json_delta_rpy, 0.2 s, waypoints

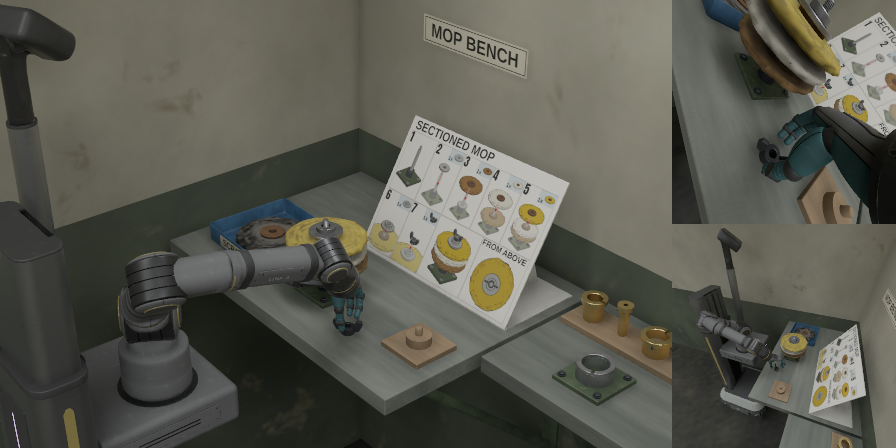R 380 -168 30, 0 0 -100, 86 50 0, 39, tips 13 13 105, 18 65 105, 3 65 106. Base. Camera -678 -1549 1180, 53 70 -48, 79 -61 -2

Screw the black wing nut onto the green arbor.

{"arm": {"position": {"x": -0.8, "y": 1.4, "z": -16.1}, "grip": 0.38, "thumb": {"thumb_x": 0.0, "thumb_y": 4.0, "thumb_z": 0.0}, "index": {"index_x": 0.0, "index_y": -5.0, "index_z": 0.0}, "middle": {"middle_x": 0.0, "middle_y": -6.0, "middle_z": 0.0}}, "base": {"forward": 0.0, "left": 0.1, "turn_left": 0.0}}
